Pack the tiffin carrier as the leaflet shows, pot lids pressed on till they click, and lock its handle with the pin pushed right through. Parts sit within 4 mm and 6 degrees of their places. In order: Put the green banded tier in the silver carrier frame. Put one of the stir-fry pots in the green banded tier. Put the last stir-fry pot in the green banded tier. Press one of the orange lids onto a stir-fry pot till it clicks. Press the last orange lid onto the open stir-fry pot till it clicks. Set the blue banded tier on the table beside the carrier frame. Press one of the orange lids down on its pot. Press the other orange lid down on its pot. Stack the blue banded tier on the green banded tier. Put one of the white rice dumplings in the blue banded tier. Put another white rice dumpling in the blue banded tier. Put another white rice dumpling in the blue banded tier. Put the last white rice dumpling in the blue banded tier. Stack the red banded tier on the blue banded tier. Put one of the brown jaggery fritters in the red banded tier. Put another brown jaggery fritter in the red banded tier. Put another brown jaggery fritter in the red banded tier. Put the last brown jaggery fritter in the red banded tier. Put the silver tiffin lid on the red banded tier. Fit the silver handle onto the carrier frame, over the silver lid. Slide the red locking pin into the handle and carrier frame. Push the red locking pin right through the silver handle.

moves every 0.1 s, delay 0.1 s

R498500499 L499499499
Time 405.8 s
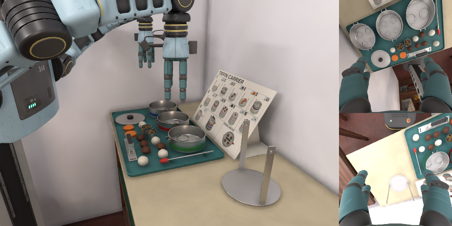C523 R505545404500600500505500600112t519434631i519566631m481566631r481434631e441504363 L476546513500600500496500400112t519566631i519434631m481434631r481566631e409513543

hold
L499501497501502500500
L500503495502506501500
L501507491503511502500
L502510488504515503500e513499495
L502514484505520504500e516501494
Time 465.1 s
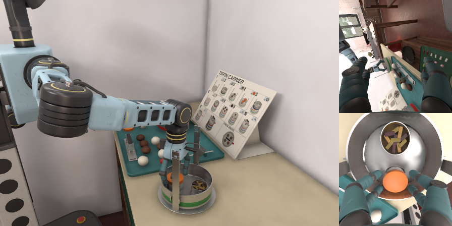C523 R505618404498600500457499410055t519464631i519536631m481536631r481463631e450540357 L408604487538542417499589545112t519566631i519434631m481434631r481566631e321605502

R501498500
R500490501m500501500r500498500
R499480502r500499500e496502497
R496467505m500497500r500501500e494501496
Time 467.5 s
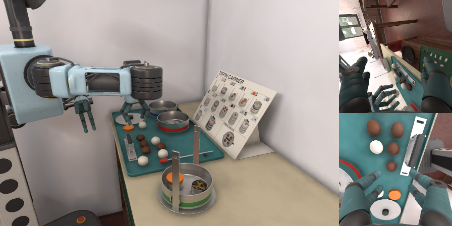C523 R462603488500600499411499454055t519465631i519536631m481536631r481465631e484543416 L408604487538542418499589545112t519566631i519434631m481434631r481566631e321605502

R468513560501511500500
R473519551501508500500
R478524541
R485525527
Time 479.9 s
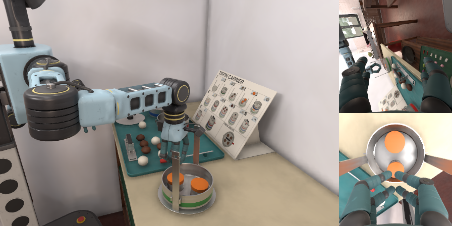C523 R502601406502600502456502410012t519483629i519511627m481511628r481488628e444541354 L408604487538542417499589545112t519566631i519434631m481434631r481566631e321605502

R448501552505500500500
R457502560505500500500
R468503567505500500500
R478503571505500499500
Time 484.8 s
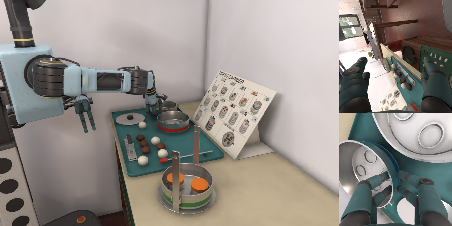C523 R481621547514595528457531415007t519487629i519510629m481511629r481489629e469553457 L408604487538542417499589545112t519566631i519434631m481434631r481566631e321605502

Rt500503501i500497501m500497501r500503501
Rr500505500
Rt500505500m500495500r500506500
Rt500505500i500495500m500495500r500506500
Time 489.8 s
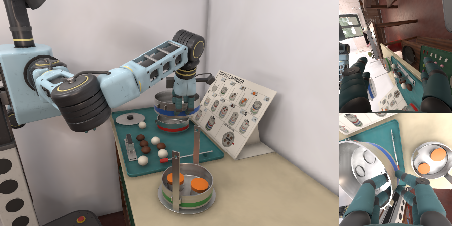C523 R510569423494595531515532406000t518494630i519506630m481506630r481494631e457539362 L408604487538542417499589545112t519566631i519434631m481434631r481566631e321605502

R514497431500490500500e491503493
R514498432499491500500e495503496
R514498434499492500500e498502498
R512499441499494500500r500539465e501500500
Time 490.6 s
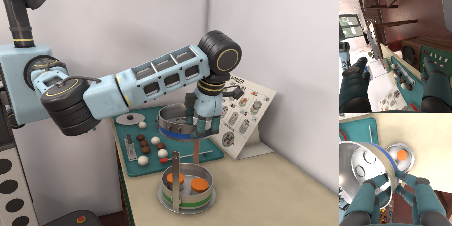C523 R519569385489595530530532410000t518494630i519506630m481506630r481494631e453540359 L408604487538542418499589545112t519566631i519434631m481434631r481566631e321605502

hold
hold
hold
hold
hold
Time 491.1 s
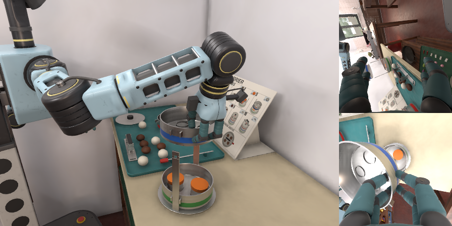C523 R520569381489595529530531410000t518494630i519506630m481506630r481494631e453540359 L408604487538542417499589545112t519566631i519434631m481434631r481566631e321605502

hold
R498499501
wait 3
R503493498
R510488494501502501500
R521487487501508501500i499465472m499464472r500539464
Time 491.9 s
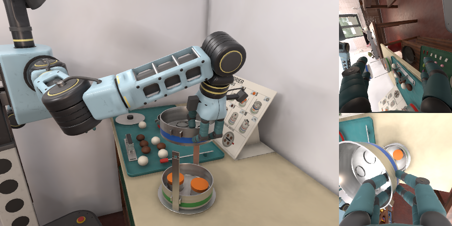C523 R521568381489595529530531410000t518494630i519506630m481506630r481494631e453539359 L408604487538542417499589545112t519566631i519434631m481434631r481566631e321605502

R529494481501515500500
R533512478500525500500
R532530478500532500500
R527546481500538500500
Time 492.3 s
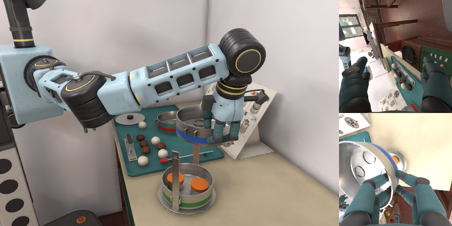C523 R530568375493595532513533406000t518494630i519506630m481506630r481494631e460538365 L408604487538542418499589545112t519566631i519434631m481434631r481566631e321605502

R521556485499540499500
R514561488499541499500
R510563490500541499500
R508564492500541499500
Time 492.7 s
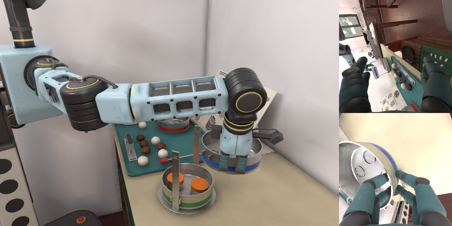C523 R538587371507595531472531409000t518494630i519506630m481506630r481494631e459539363 L408604487538542418499589545112t519566631i519434631m481434631r481566631e321605502

R508564492501541499500
R507561493500539499500
R507557494500536499500
R505548494500529499500
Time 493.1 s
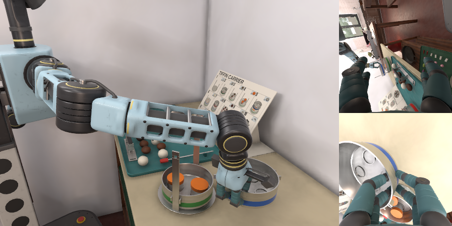C523 R542608368519595525436531430000t518494630i519506630m481506630r481494631e456540361 L408604487538542418499589545112t519566631i519434631m481434631r481566631e321605502

R504540496500521499500
R503529496500513499500
R502520498
hold
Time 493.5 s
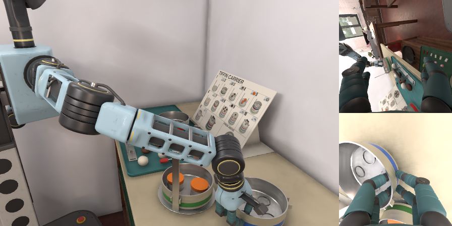C523 R544621367524595520421531447000t518494630i519506630m481506630r481494631e458542363 L408604487538542418499589545112t519566631i519434631m481434631r481566631e321605502

hold
R498500499
R498499500500500499500
hold
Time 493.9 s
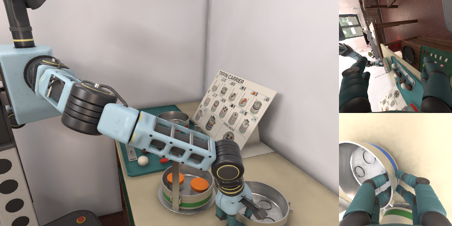C523 R544623367525595519421531448000t518494630i519506630m481506630r481494631e459543363 L408604487538542417499589545112t519566631i519434631m481434631r481566631e321605502

hold
R499499500500500499500
hold
Rt501525483i499465472m499464472r499540463
hold
Rt500514493i500480489m500480489r500524485
Rt500501500i500501500m500499500r500499500
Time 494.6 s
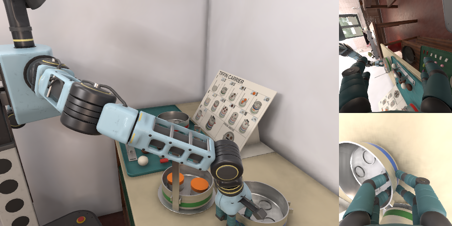C523 R544623367526595519421532448000t518494630i519506630m481506630r481494631e459543363 L408604487538542417499589545112t519566631i519434631m481434631r481566631e321605502

Rt500498500i500502500m500502500r500498500
Rt500496500i500504500m500504500r500496500
Rt500494499i500506500m500507500r500493499
Rt500493500i500508500m500508500r500492499
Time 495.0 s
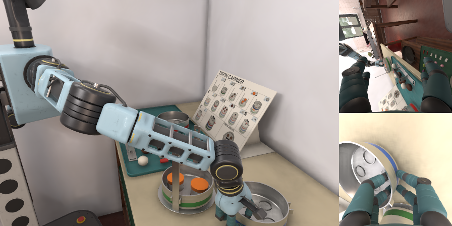C523 R544623366526595519421532448002t518491631i519508630m481509631r481491632e459543363 L408604487538542417499589545112t519566631i519434631m481434631r481566631e321605502

Rt500496500i500505500m500505500r500495499
Rr500498500
R499494501i500501500
R499486501i500500501
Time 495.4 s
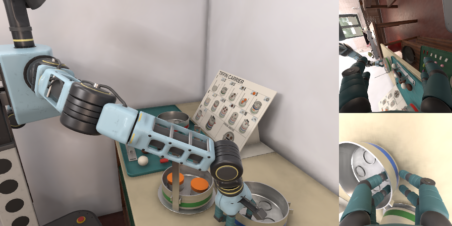C523 R544623366526595519421532448014t518485631i519515630m481515631r481485631e459543363 L408604487538542417499589545112t519566631i519434631m481434631r481566631e321605502

R498475501
R497464501
R494454505500499500500t500487500i500513500m500513500r500487500
R490447512500498501500t500475500i500525500m500525500r500475500
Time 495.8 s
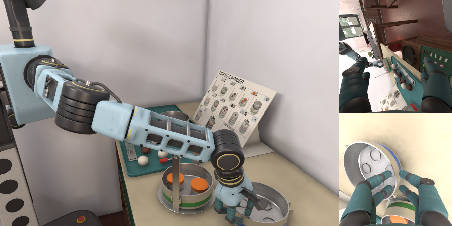C523 R544615367526595519421532448014t518485631i519515631m481515631r481485631e456541361 L408604487538542417499589545112t519566631i519434631m481434631r481566631e321605502

R483450520498494503500t500476500i500525500m500524500r500476500
R477460529495487506500m500517500
R472476535492482509500
R469491539491478510500
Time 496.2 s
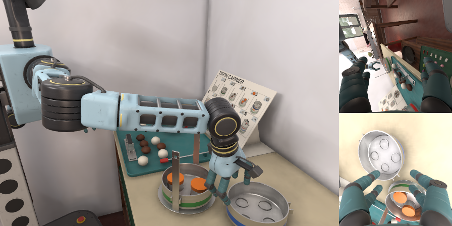C523 R538600373521596518425528440063t518460631i519539631m481539631r481461631e451538358 L408604487538542417499589545112t519566631i519434631m481434631r481566631e321605502

R468503541490477510500
R468511542490477510500r500499500
R469516540489478509500
R471517537490479508500
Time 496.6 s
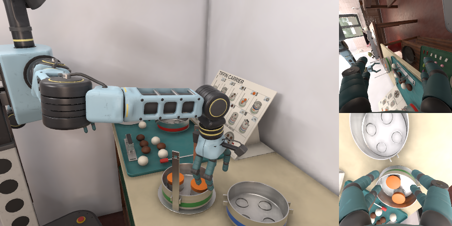C523 R528601386508599510440512421066t518459631i519541631m481541631r481460631e451537358 L408604487538542417499589545112t519566631i519434631m481434631r481566631e321605502

R474516532491483506500
R479512526494488504500
R484508518
R491504510499497501500
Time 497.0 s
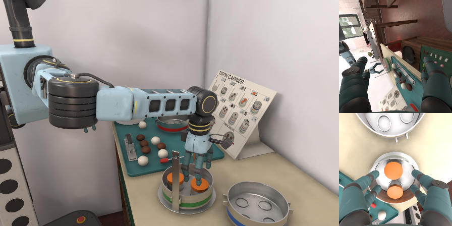C523 R520606396501600501455501411066t518459631i519541631m481541631r481459631e453538359 L408604487538542417499589545112t519566631i519434631m481434631r481566631e321605502

hold
hold
hold
hold
R498509501t500501500i500499500m500499500r500501500
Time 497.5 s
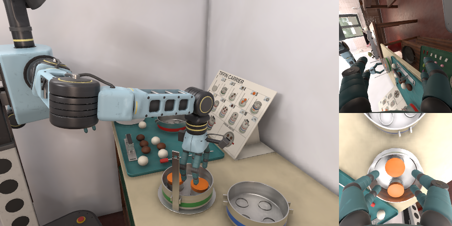C523 R519607397500600500457500410066t518459631i519541631m481541631r481459631e454538360 L408604487538542417499589545112t519566631i519434631m481434631r481566631e321605502

R497519502
R497526501
R498526501
R499521501
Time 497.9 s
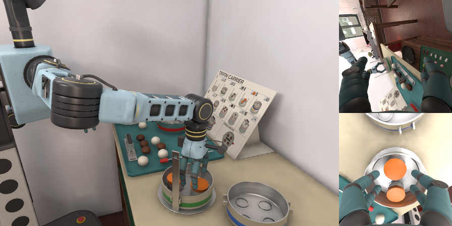C523 R518613398500600500456500410064t518460631i519540631m481540631r481460631e454538360 L408604487538542418499589545112t519566631i519434631m481434631r481566631e321605502

R499515501
R499508500
hold
hold
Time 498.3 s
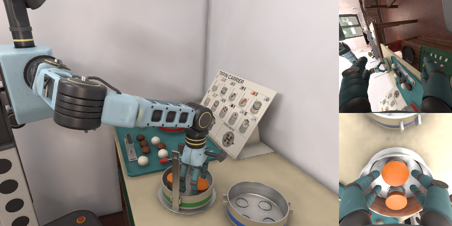C523 R518618398500600500457500410064t518460631i519540631m481540631r481460631e456539361 L408604487538542417499589545112t519566631i519434631m481434631r481566631e321605502

Rt500506500i500494500m500494500r500506500
Rt500502500i500498500m500498500r500502500
Rt500506500i500491499m500491499r500509499
Rt500505500i500495500m500495500r500505500
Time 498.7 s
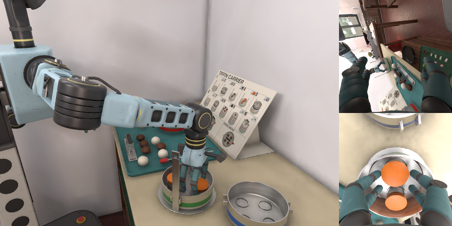C523 R518618398500600500457500410058t518463631i519537631m481537631r481463631e456539361 L408604487538542417499589545112t519566631i519434631m481434631r481566631e321605502

Ri500495500m500495500r500505500
Rt501500500i500500501m500495500r500505500
Rt500504499i500491498m500493499r500507499
Rt500509498i500483496m500486497r500514497
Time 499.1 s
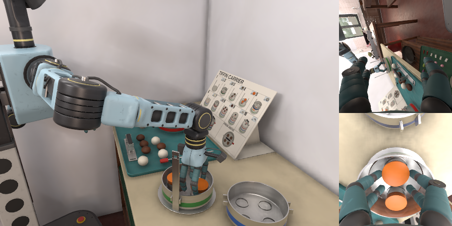C523 R518618398500600500457500410053t519466631i519535632m481531631r481469631e456539361 L408604487538542417499589545112t519566631i519434631m481434631r481566631e321605502

Rt500514498i500477495m500482496r500518496
Ri500479495
Rt500517497i500477495m500488497r500511497
Rt500516497i500478495m500495499r500505499
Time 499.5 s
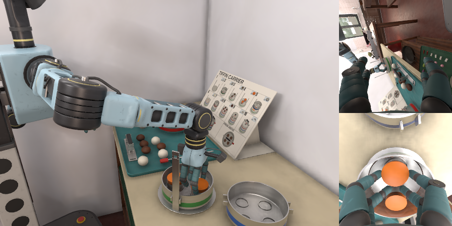C523 R518618398500600500457500410049t519467631i519532631m481515627r481486627e456539361 L408604487538542417499589545112t519566631i519434631m481434631r481566631e321605502

Rt500513498i500482497m500501501r500499501
Rt500509499i500485498m500507503r500493503
Rt500507499i500488498m500510503r500490503
R498498501499500499500t500504500i500491499m500511503r500489503
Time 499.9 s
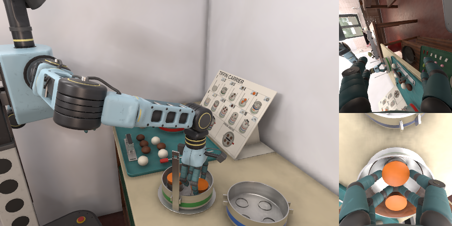C523 R518618398500600500457500410050t518468631i519533631m481515628r481485628e456539361 L408604487538542417499589545112t519566631i519434631m481434631r481566631e321605502

R498497501497500498500t500504500i500492499m500509502r500491502
R498496501496500497500t500504500i500493499m500507501r500493501
R498496500495499496500t500508499i500488498m500499499r500501499
R498497499496499496500t500512498i500482497m500492498r500509498
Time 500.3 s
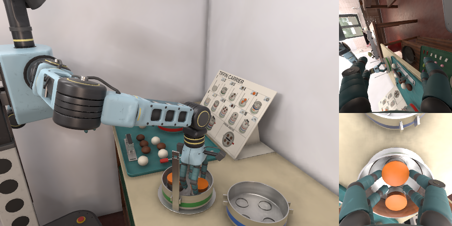C523 R518618398502600498457499410051t518467631i519533631m481525631r481475631e456539361 L408604487538542417499589545112t519566631i519434631m481434631r481566631e321605502

R499498499497500498500t500516496i500476494m500485495r500515495
R499500499i500475494
R499502500t500513497i500479495m500494498r500505498
R499503500t500509499i501484497m500504502r500496502
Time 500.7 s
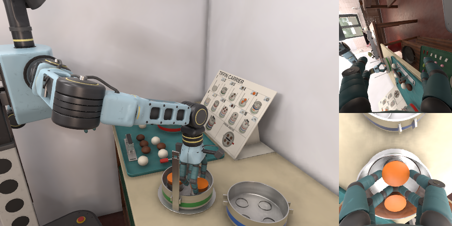C523 R518618398504600494457497410049t518468631i519533631m481512627r481488626e455539361 L408604487538542417499589545112t519566631i519434631m481434631r481566631e321605502

R499503500t500507499i501487498m500509503r500491503
R499502500t500505499i501490498m500511503r500489503
Rt500505500i501492499m500509502r500491502
Rt500504500i501492499m500507502r500493502
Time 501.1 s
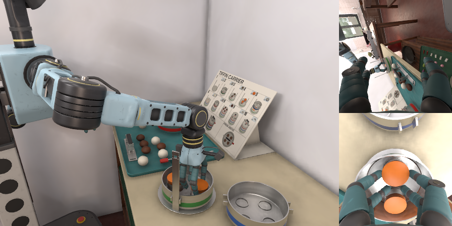C523 R518619397504600494457497410050t518467631i519533631m481520629r481480629e456539361 L408604487538542417499589545112t519566631i519434631m481434631r481566631e321605502

Rt500508499i501487498m500499500r500501500
Rt500512498i501481496m500492498r500509498
Rt500516497i501476494m500486496r500514496
Rt500515497i501476494
Rt500512498i501480496m500497499r500503499
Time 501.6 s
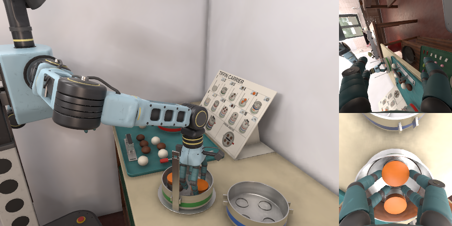C523 R518619397504600494457497410049t518468631i519533631m481517629r481483629e456539361 L408604487538542417499589545112t519566631i519434631m481434631r481566631e321605502

Rt500508499i501487498m500503501r500497501
Rt500503500i500496500m500503501r500497501
Rt500499500i500501500m500503501r500497501
Rt500497500i500503500m500504500r500496500
Rt500495500i500505500m500506501r500494501
Rt500489499i500511499m500521502r500479502
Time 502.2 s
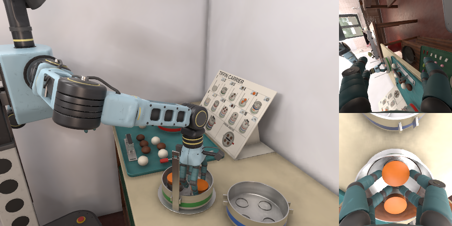C523 R518619397504600494457497410053t518466631i519535632m481516628r481485628e456539361 L408604487538542417499589545112t519566631i519434631m481434631r481566631e321605502

Rt500491500i500508500m500521503r500479503
Rt500498500i500502500m500518502r500482502
Ri500498500m500510501r500490501
Rr500495500
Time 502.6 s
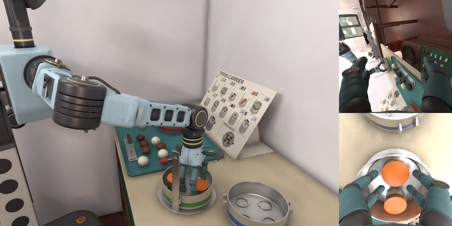C523 R518619397504600494457497410070t518457631i519543631m481535631r481465631e456539361 L408604487538542417499589545112t519566631i519434631m481434631r481566631e321605502

hold
R496499501m500502500
R493498503501500500500r500499500
R487498506502500501500m500501500e494501495
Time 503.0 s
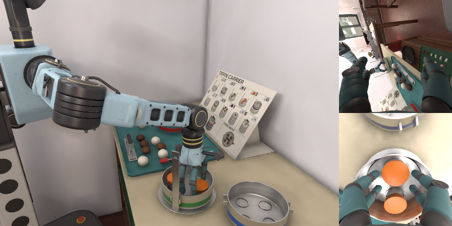C523 R518619398504600494457497410065t518460631i519541631m481539631r481461631e455539361 L408604487538542417499589545112t519566631i519434631m481434631r481566631e321605502

R483497508503500502500
R480498510504500503500
R480498510504500503500
R482499508503500503500
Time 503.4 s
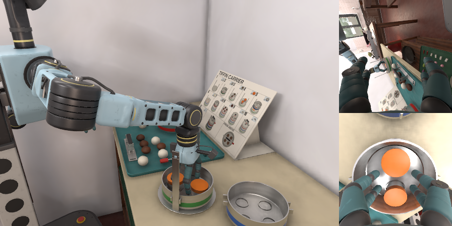C523 R513618400502600498457499410065t518460631i519541631m481540631r481460631e453539359 L408604487538542417499589545112t519566631i519434631m481434631r481566631e321606502

R486499506
R491499504
hold
hold
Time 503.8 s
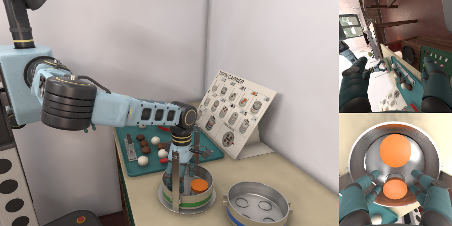C523 R509618402500600499457500410065t518460631i519541631m481540631r481460631e452538358 L408604487538542417499589545112t519566631i519434631m481434631r481566631e321606502

hold
Rt500511500i500489500m500489500r500510500
Rt500504500i500495500m500494500r500506500
Rt500503500m500496500r500504500
Rt500505500i500495500m500499500r500505500
